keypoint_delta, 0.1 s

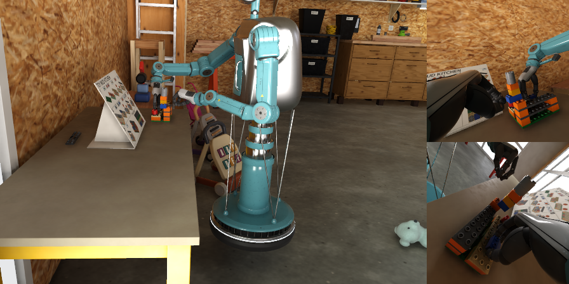R -285 453 1965, -3 100 0, 5 0 -100, 26, tips 16 27 124, 22 67 125, 4 68 124. L -157 385 1797, -47 64 61, 81 58 2, 0, tips 11 -41 122, 21 -48 125, 4 -51 126. Base. Camera 1223, 1 31 95, 100 -5 0

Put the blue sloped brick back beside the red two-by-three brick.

R499505501503501486502501514t500508498i499496500m500498500 L498501500500499500500499500t501497500i500501500m500502499 B500500500
